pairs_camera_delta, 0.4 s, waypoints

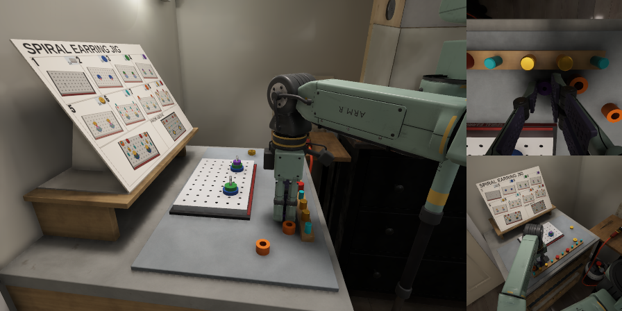R 109 116 548, 1 92 38, -14 38 -91, 19. Base. Camera 345, -1 -92 -38

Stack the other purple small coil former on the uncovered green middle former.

position x=-18 y=-47 z=-8 rotation rx=+0.0 ry=+0.0 rz=+0.1 grip=-19 | base forward=+0 left=+0 turn_left=+0.0
